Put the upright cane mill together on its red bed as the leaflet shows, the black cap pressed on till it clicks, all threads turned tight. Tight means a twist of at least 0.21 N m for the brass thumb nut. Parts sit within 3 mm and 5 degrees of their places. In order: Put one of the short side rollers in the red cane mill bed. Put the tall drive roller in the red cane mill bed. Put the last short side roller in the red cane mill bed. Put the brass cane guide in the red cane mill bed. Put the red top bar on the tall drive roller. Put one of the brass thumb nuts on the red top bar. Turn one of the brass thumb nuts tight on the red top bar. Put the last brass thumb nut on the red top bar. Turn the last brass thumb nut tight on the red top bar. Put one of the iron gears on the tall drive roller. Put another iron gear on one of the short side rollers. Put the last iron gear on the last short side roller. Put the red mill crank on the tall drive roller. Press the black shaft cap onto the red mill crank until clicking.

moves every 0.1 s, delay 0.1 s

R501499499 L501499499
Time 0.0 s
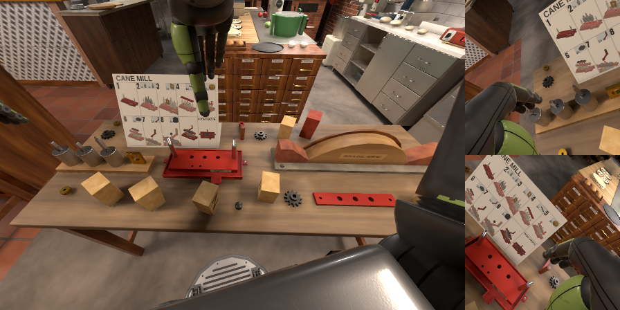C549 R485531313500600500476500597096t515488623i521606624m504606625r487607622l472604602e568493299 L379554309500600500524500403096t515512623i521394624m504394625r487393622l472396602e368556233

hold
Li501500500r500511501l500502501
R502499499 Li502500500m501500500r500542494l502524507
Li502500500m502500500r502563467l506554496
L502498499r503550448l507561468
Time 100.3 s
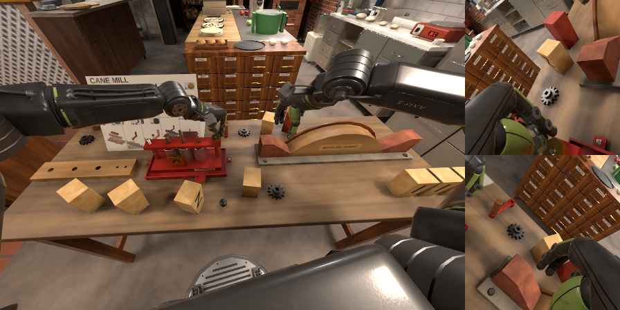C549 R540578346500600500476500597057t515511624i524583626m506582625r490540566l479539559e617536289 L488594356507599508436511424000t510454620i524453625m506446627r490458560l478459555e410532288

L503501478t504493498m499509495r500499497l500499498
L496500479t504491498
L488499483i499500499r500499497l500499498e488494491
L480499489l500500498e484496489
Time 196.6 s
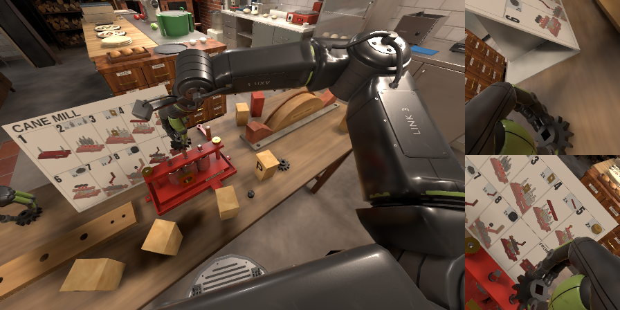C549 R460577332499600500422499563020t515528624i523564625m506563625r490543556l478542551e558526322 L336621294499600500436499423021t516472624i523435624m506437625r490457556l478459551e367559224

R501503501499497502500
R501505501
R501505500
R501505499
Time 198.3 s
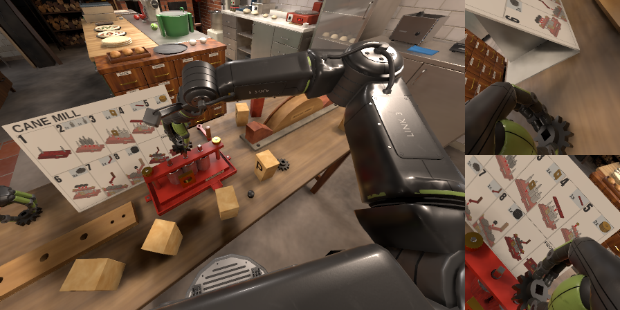C549 R460582333497600499421499561020t515528624i523563625m506563625r490543556l478542551e559530323 L336621294499600500436499423021t516472624i523435624m506437625r490457556l478459551e367559224

R500499496500502501500
R502499496
R504499497500499500500
R505499498500497500500
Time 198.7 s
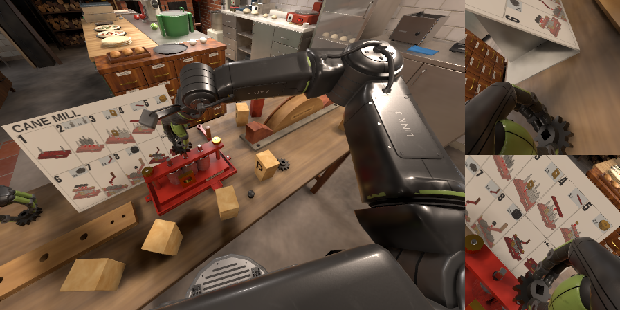C549 R460582332497600499422498563020t514528624i523563625m505563625r490543556l478542551e558529323 L336621294499600499436499423021t516472624i523435624m506437625r490457556l478459551e367559224

R505499500500496500500
R504500502500497500500
R503500503500498500500
R501500503500500500500
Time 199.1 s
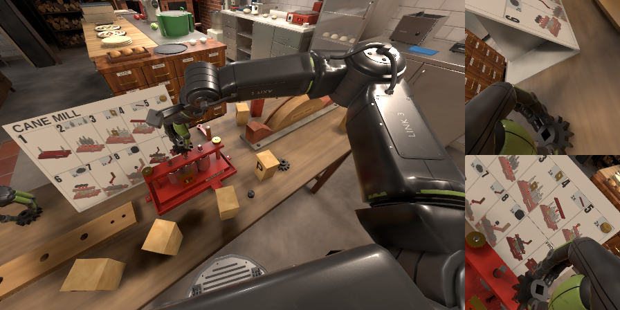C549 R461582333497600499419498559020t514528624i523563625m505563625r490543556l478542551e560530323 L336621294499600500436499423021t516472624i523435624m506437625r490457556l478459551e368559224

R500500502
R500501499500502499500
R501502498
R501502498500501500500
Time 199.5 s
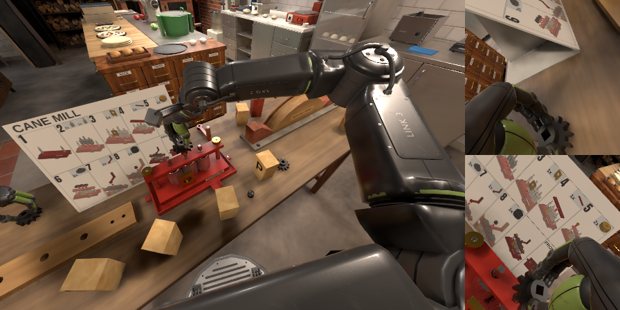C549 R460582333497600499420499560020t514528624i523563625m505563625r490543556l478542551e559530324 L336621294499600500436499423021t516472624i523435624m506437625r490457556l478459551e367559224

R501502498
hold
hold
R501496498
R501490498
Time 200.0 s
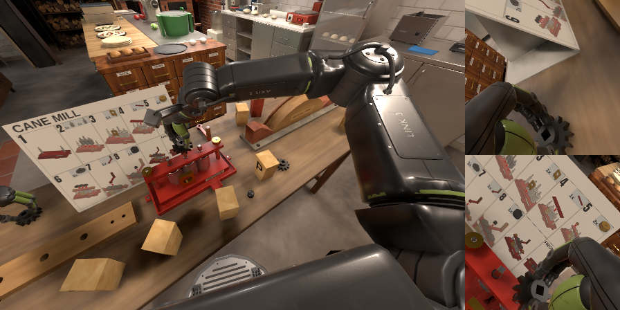C549 R460582333497600499420498561020t514528624i523563625m505563625r490543556l478542551e559530323 L336621294499600500436499423021t516472624i523435624m506437625r490457556l478459551e367559224

R501485499
R502485499
R502490499
hold
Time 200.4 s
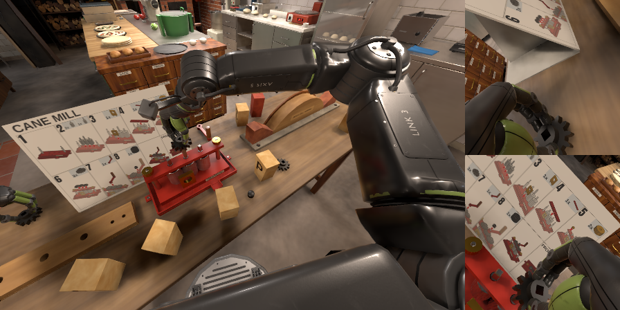C549 R460577333497600498420499560020t514528624i523563625m505563625r490543556l478542551e559528323 L336621294499600500436499423021t516472624i523435624m506437625r490457556l478459551e367559224

hold
hold
R500498499500508500500
R500498499501515500500e489488497
R500498498501518500500
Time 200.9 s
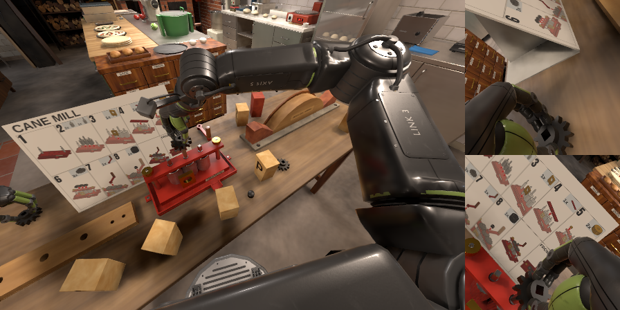C549 R460577333497600498423499564020t514528624i523563625m505563625r490543556l478542551e558527322 L336621294499600499436499423021t516472624i523435624m506437625r490457556l478459551e367559224

R500498498500518500500
R500498499500518500500
R501498499500518499500
R501498499501518499500
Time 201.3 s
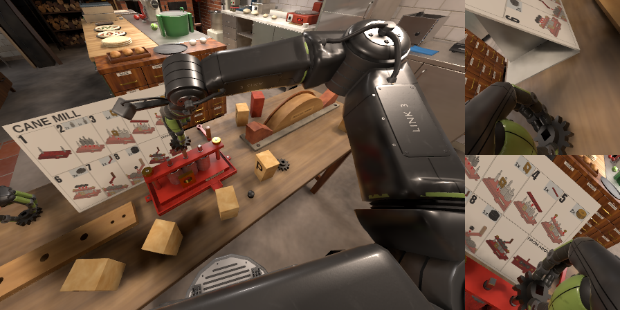C549 R460577332497600499443499582020t514528624i523563625m505563625r490543556l478542551e553522321 L336621294499600500436499423021t516472624i523435624m506437625r490457556l478459551e367559224

R500498498501516500500
R500498499500510500500 Lt499486496i500501500
hold
hold
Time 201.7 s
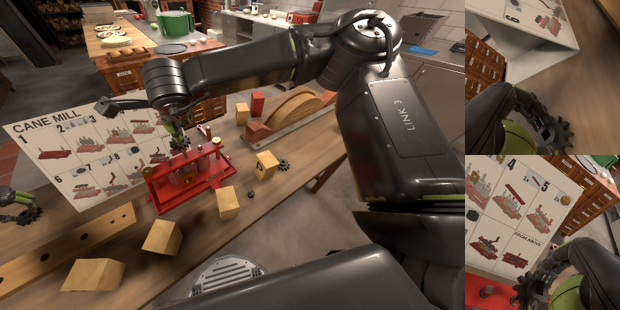C549 R460577332498600500463499593020t514528624i523563625m505563625r490543556l478542551e547520320 L336622294499600500436499423021t516472624i523435624m506437625r490457556l478459551e368559224

hold
R502502499
R503506500501499501500
R502507500
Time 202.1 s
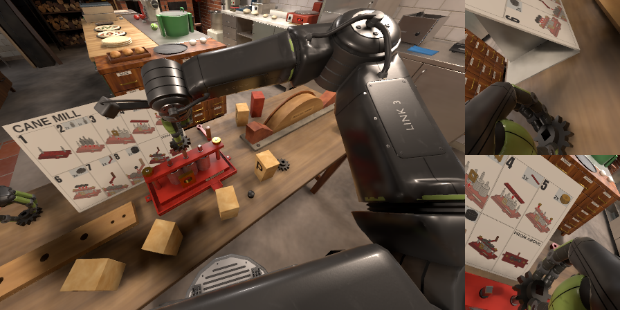C549 R460578332498600501463499593020t514528624i523563625m505563625r490543556l478542551e547520320 L336621294499600500436499423021t516472624i523435624m506437625r490457556l478459551e368559224

R502506499
R501506499
R501506499
R501506499
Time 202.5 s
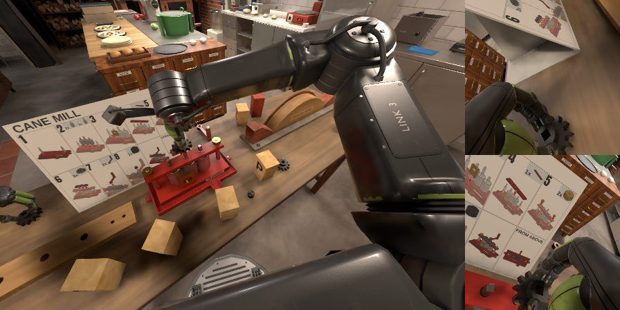C549 R460581333497600501463498593020t514528624i523563625m505563625r490543556l478542551e548522321 L336621294499600500436499423021t516472624i523435624m506437625r490457556l478459551e367559224

R501505499
hold
hold
hold
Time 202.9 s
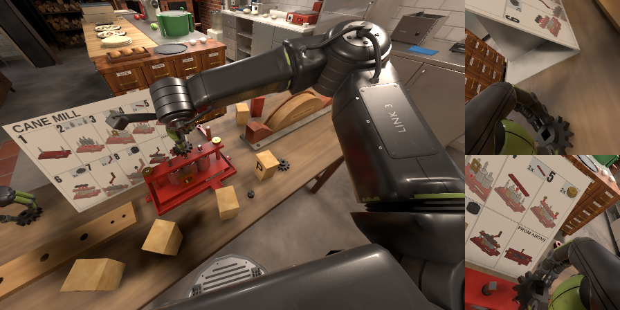C549 R460583333497600501463498593020t514528624i523563625m505563625r490543556l478542551e547523321 L336621294499600499436499423021t516472624i523435624m506437625r490457556l478459551e367559224

R501502499
R501506499
R501508499
R501507499
R501507499500499500500
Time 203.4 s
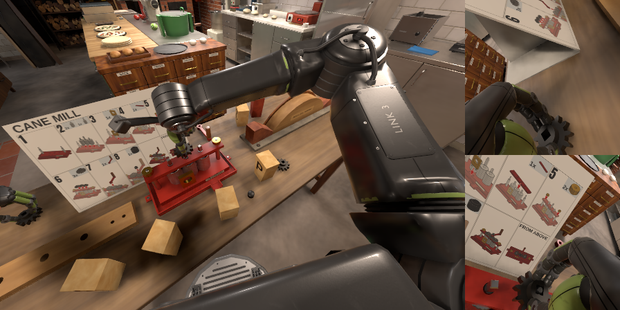C549 R460586333497600501463498593020t514528624i523563625m505563625r490543556l478542551e547524322 L336621294499600500436499423021t516472624i523435624m506437625r490457556l478459551e367559224

R501507499
R501507499500499500500
R501507499
R501507499
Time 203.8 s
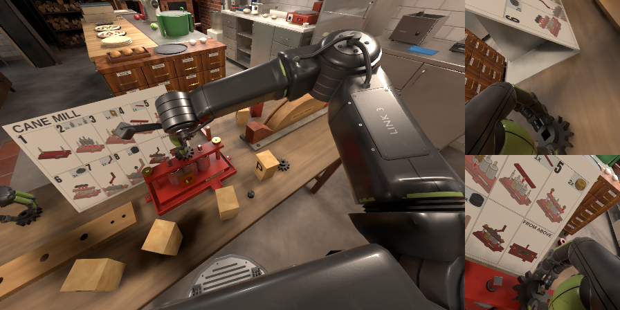C549 R460590333497600501462498592020t514528624i523563625m505563625r490543556l478542551e546526322 L336621294499600500436499423021t516472624i523435624m506437625r490457556l478459551e367559224

R501506499
R501503499t502517495
hold
R501500499
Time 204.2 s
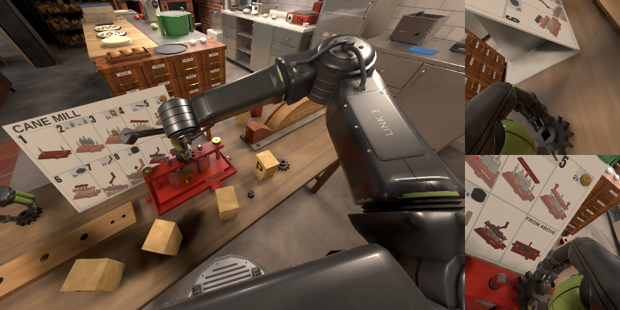C549 R460593333497600501461498592020t514528624i523563625m505563625r490543556l478542551e546528323 L336621294499600500436499423021t516472624i523435624m506437625r490457556l478459551e367559224

hold
R501501499t502513497i499494499m500492497
Rt501504499i500498499m500497499
Rt500499500i500501500m500501500
Rt500497500i500503500m500503500
Rt500495500i500505500m500505500
Rt501488500i500513500m500512500r500498504l500499502
Rt501487500i500515500m501510500r500499504l501498505
